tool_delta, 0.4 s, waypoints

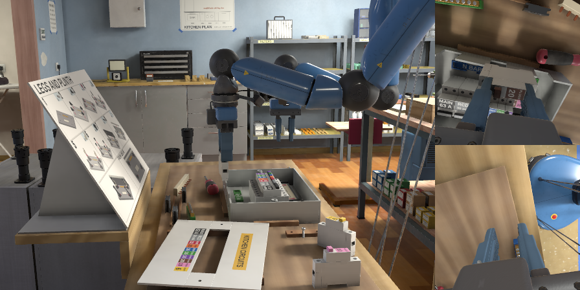R 210 298 1539, 0 100 0, 100 0 -3, 29. L 16 275 1205, 0 100 0, -10 0 100, 41. Base. Camera 414, 0 20 98, 100 1 0

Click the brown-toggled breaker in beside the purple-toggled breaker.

R500500500 L461519484499501430490 B500500500
